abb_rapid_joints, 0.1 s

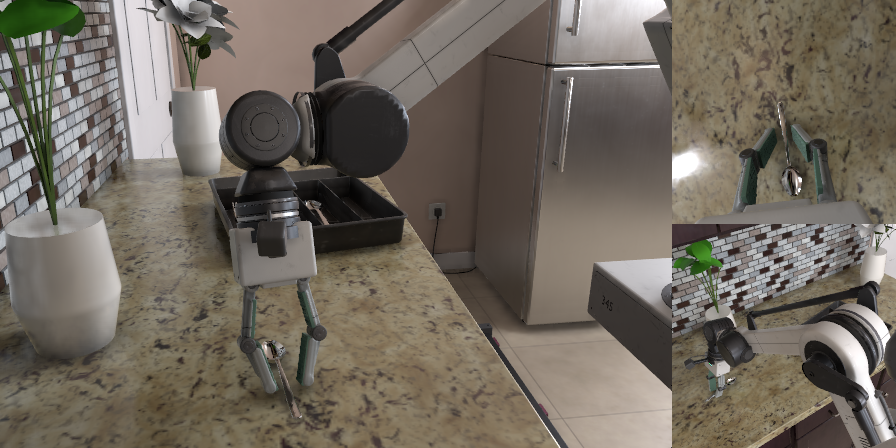R joints -11 35 124 18 90 90, 701 211 18, -6 31 -95, 98 20 0, 24. Torso joints 259. Camera 704 749 370, -10 -94 -33, -99 11 -2
MoveAbsJ [-11.1,35.1,124.1,18.2,90.1,89.5], vmax, fine, tool0;
g_MoveTo 24.4;
Set_torso [259.3];

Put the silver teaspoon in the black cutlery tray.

MoveAbsJ [-11.2,35.4,124.6,18.2,89.9,89.9], vmax, fine, tool0;
